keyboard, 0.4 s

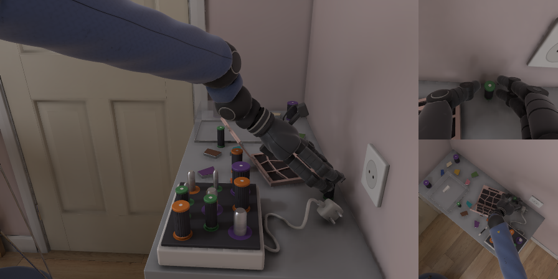R 249 379 639, 78 62 -7, -9 0 -100, 32, tips 0 -27 177, 15 27 178, -15 27 178. Base. Camera 441, -1 41 91, 100 3 0

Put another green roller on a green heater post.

> f9 x2 thumb 0 -1 0 index 0 -1 0
